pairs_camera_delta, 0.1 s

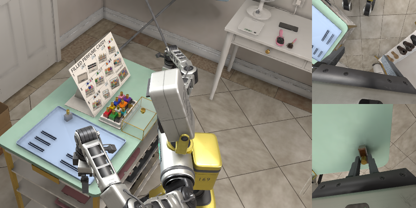R 65 -149 2192, -12 72 69, 39 -60 70, 23. L -244 254 1295, -12 72 69, 4 69 -72, 110. Base. Camera 2207, 12 -72 -69

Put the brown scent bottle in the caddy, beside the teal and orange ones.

R: position x=+0 y=+0 z=+0 grip=-23 | base forward=+0 left=+0 turn_left=+0.0
